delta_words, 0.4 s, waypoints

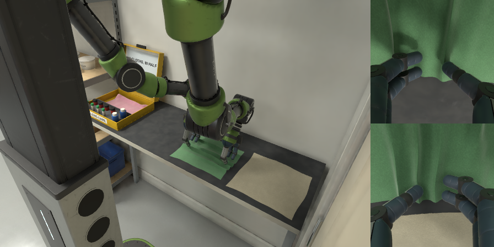R 192 691 802, 2 100 3, 59 -4 81, 25, tips 0 -21 145, 12 23 147, -12 20 146. L 40 690 919, 1 100 2, -59 3 -81, 26, tips 0 22 146, 12 -21 147, -12 -21 147. Base. Camera 718, 1 54 84, 100 -2 0

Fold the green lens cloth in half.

R down 1 near 1 tipaway 1 close 6t500502500i500495500m500498500 L down 3 tipaway 1 tipright 1 close 4t500498500i500502500m500502500 B500500500
